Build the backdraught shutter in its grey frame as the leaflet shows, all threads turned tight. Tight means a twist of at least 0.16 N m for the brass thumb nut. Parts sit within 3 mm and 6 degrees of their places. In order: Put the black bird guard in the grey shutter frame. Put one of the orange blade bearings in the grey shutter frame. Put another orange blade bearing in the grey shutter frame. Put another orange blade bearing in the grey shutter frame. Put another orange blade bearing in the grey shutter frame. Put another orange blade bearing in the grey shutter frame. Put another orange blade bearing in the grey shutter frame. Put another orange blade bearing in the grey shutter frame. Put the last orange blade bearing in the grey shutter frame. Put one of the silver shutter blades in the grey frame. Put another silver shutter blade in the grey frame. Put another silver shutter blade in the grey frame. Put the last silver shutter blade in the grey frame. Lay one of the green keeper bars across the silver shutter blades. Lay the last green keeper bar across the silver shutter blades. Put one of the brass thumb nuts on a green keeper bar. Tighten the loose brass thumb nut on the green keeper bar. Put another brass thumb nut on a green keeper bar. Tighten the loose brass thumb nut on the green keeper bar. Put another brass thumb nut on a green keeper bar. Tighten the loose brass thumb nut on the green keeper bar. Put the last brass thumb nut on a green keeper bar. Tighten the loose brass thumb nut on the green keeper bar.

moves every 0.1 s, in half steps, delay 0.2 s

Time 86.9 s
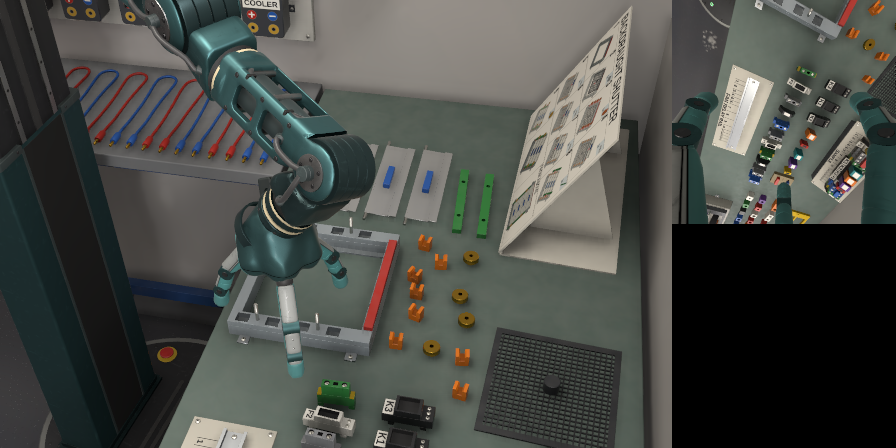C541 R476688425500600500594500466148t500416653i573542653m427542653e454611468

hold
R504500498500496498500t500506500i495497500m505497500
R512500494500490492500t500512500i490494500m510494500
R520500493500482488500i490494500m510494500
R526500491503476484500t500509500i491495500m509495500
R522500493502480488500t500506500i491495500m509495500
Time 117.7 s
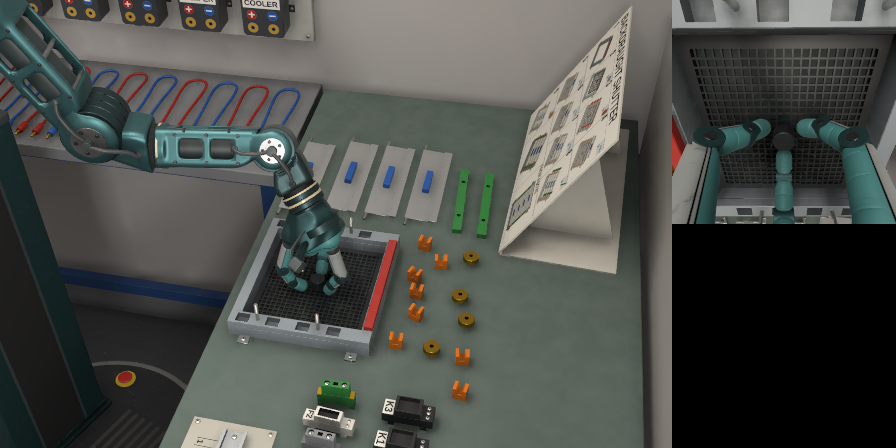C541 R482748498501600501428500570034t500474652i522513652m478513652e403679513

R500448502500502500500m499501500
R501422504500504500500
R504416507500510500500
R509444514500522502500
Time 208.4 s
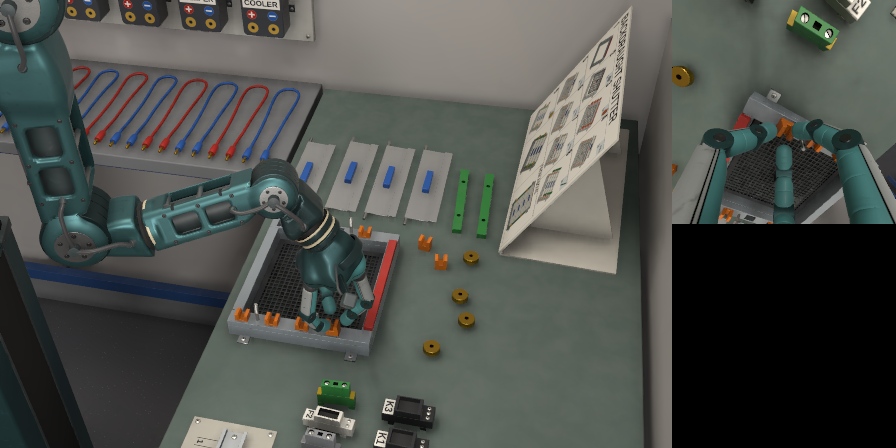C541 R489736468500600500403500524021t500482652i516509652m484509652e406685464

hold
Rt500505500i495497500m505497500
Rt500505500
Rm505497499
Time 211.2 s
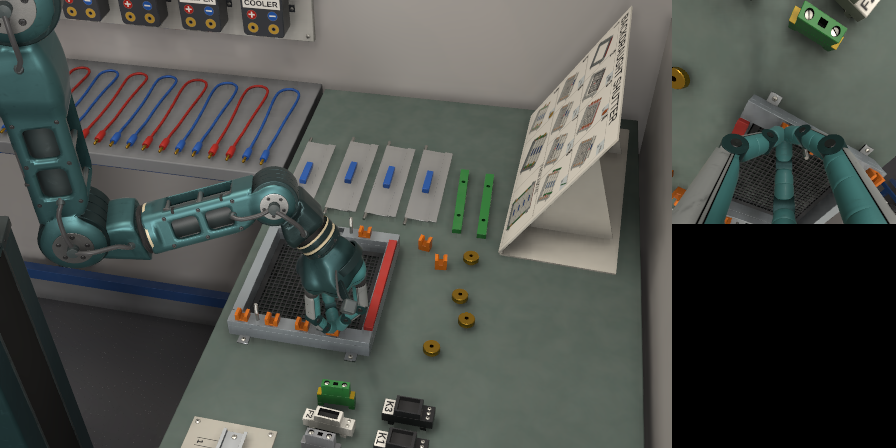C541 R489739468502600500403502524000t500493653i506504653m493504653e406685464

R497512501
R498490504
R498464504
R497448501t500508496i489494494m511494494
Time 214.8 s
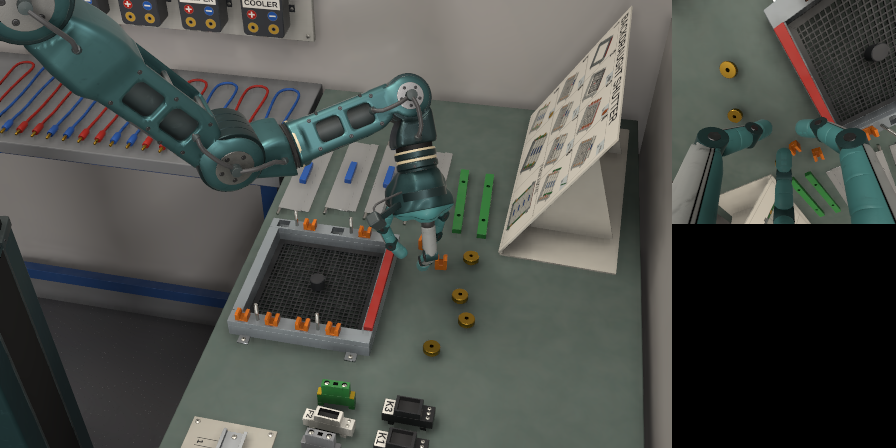C541 R521726490500600500475500597031t500476652i520512653m479512653e455670483

R507506504 B536501545
B533501540
B520501524
hold
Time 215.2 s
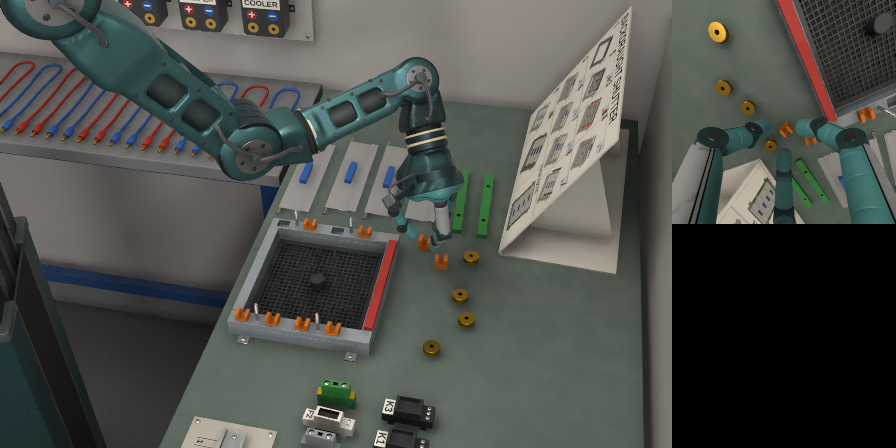C541 R528726503501600500466500594031t500476652i520512653m479512653e463670490

hold
R484488491
hold
hold
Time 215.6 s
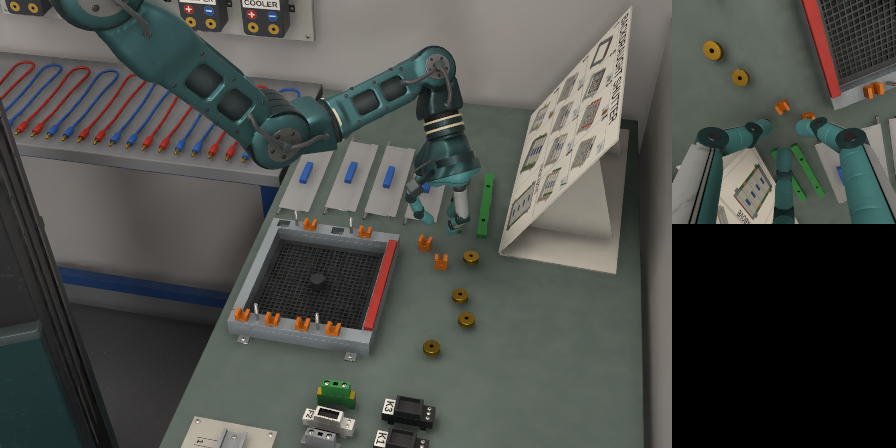C541 R532727510500600499462501593031t500476652i520512653m479512653e467670494

hold
hold
hold
hold
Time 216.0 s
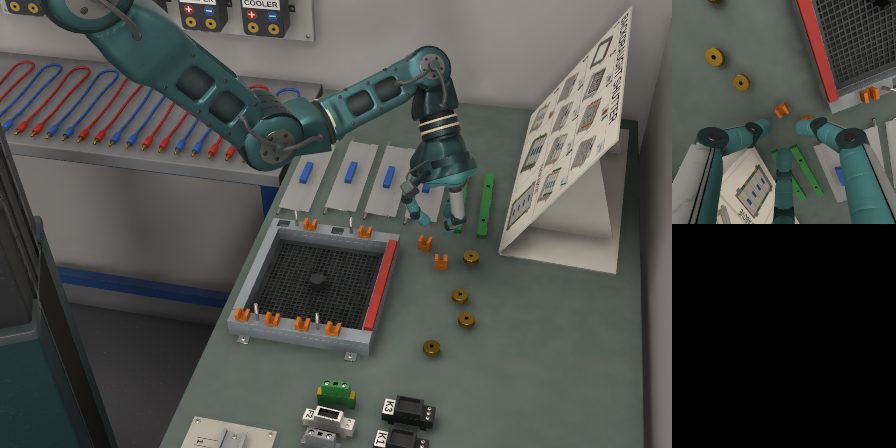C541 R532727509500600500462500593031t500476652i520512653m479512653e467670493

R497500498
R500518500
R499536502
R494554501
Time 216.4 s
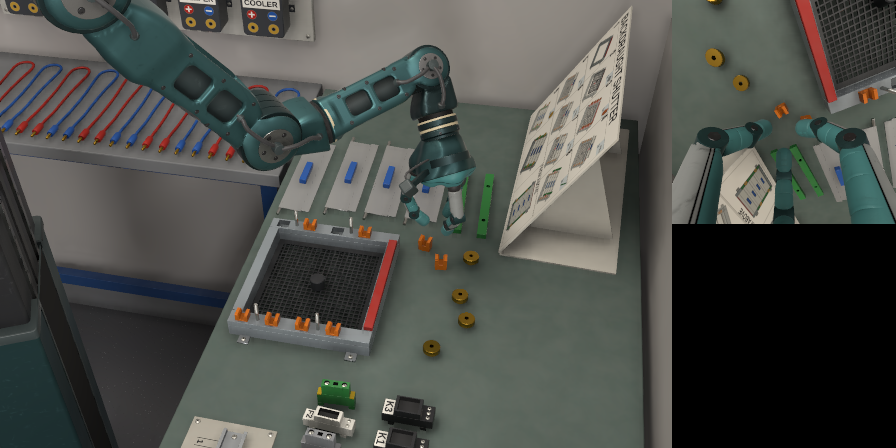C541 R531726509501600500462500593031t500476652i520512653m479512653e467670493

R493564500
R494562498
R498554499
R500544500
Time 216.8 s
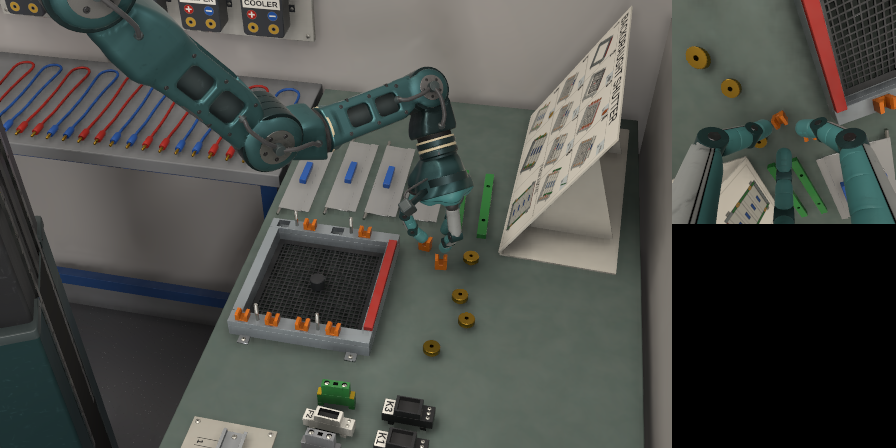C541 R531737509500600499462500593031t500476652i520512653m479512653e467671493

R502530501
R502514501
hold
hold
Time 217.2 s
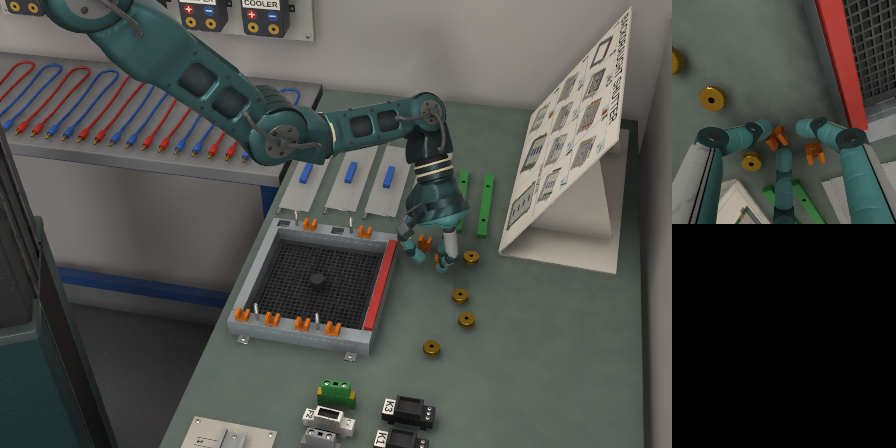C541 R530747509500600500462500593031t500476652i520512653m479512653e469669495

hold
R498500499502500501500
R500502500502498501500
R503504502
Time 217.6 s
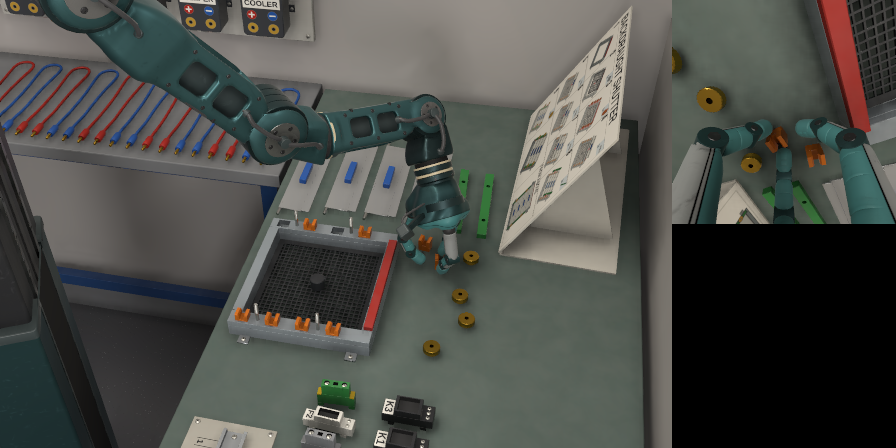C541 R530747509500600500462500593031t500476652i520512653m479512653e469669495

R505502503
hold
hold
hold
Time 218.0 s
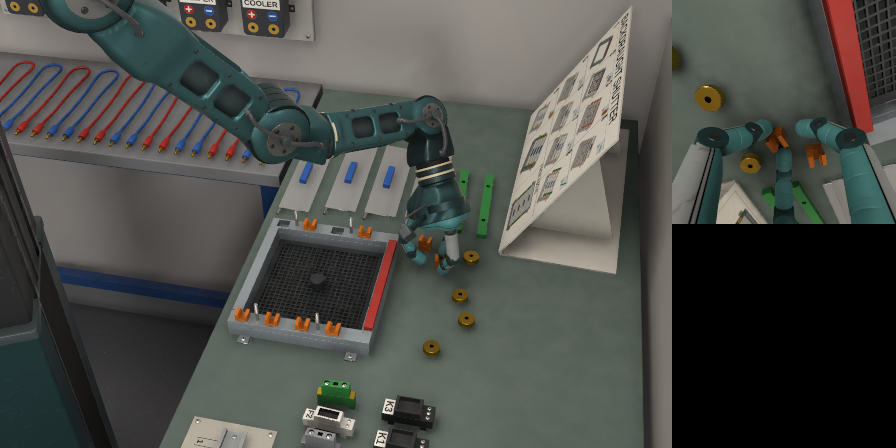C541 R531748509500600500462500592031t500476652i520512653m479512653e470668495

Rt500505500i495497500m506497499
Rt500511500i490494500m511494499
Rt500502499i497498498m504498498
Rt500505498i492495496m508495497
Rt500499500i497498500m499500500
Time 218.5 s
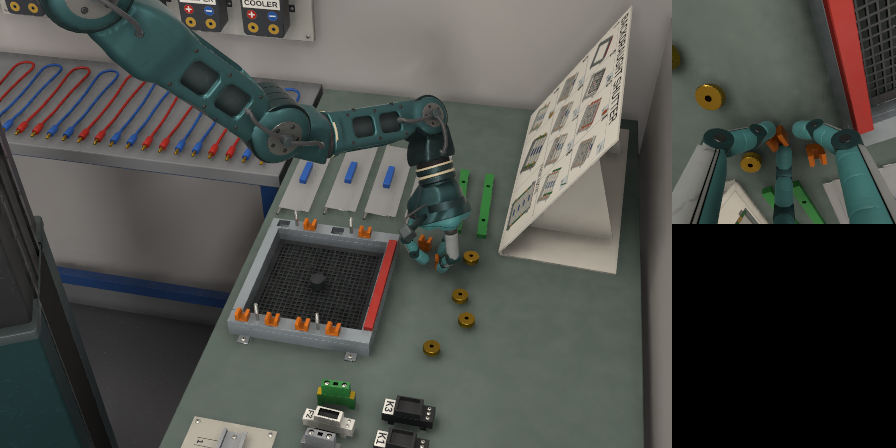C541 R531748509500600500462500592018t500483653i515509653m485509653e470668495

Rt500503500i497498500m503498500
Rt500506498i496497498m506497497
Rm507496496
R500490500t500506498i496498498m507496497
